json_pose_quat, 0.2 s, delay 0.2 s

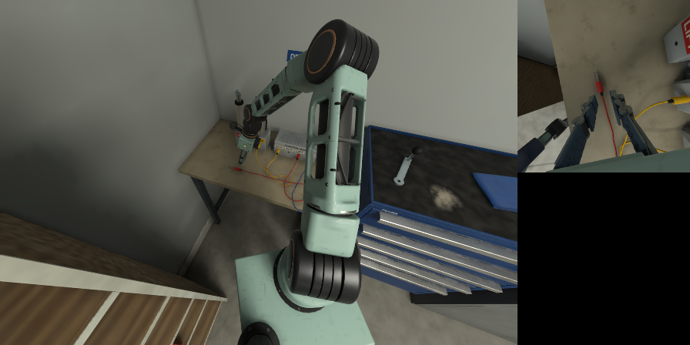R 560 90 81, 12 23 -97, 88 -47 -1, 28. Camera -6 120 713, 60 -12 -79, -20 -98 0
{"arm": {"position": [0.560, 0.090, 0.081], "rotation": [0.069, -0.849, -0.511, -0.109], "gripper": 0.028}}

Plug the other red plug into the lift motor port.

{"arm": {"position": [0.563, 0.113, 0.079], "rotation": [0.075, -0.835, -0.533, -0.111]}}
